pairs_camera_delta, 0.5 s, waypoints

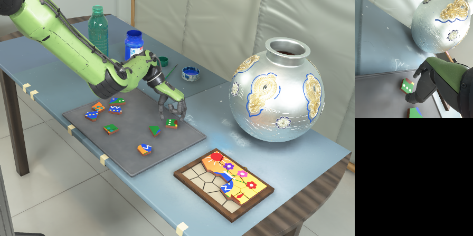R -19 -2 1543, -6 92 38, 99 9 -6, 33, tips 15 14 124, 15 80 126, 6 43 74, -10 40 66. Base. Camera 932, 8 -81 -58

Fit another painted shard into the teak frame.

position x=+0 y=+15 z=+11 rotation rx=+0.7 ry=-0.5 rz=+1.0 grip=-16 thumb thumb_x=+0 thumb_y=+10 thumb_z=+0 index index_x=+0 index_y=-10 index_z=+0 middle middle_x=-1 middle_y=+0 middle_z=+0 ring ring_x=+0 ring_y=+0 ring_z=-1 | base forward=+0 left=+0 turn_left=+0.0
